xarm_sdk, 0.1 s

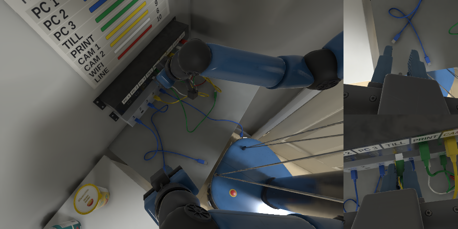R 591 38 1024, 64 -1 -76, -1 -100 0, 13. L 385 288 1042, 46 -15 -88, -30 -95 0, 28. Base. Camera 308 269 1464, 34 -29 -90, -81 -57 -13
right.set_servo_cartesian([590.8, 37.8, 1023.8, 179.9, -40.2, -0.5])
right.set_gripper_position(116)
left.set_servo_cartesian([384.7, 287.9, 1041.6, -179.9, -28.9, -17.8])
left.set_gripper_position(251)
base.move(0.0, 0.0, 0.0)

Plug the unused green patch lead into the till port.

right.set_servo_cartesian([598.6, 37.7, 1023.3, 179.9, -40.1, -0.6])
right.set_gripper_position(1)
left.set_servo_cartesian([384.8, 287.9, 1041.5, -179.9, -28.9, -17.8])
base.move(-0.1, 0.0, 0.0)
